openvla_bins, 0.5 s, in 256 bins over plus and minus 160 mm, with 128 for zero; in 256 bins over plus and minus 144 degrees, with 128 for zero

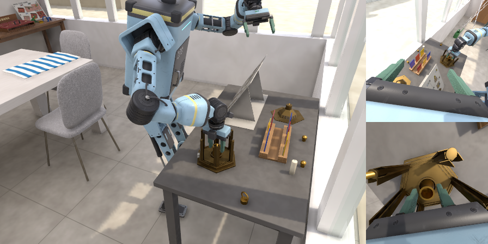R 150 112 1166, 8 80 60, 80 30 -52, 48. L 370 -429 1249, 8 92 -38, -99 12 8, 110. Base. Camera 806, -4 -83 -55

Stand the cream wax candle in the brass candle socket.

132 73 89 128 129 128 128 128 128 128 128 128 128 255 128 128 128
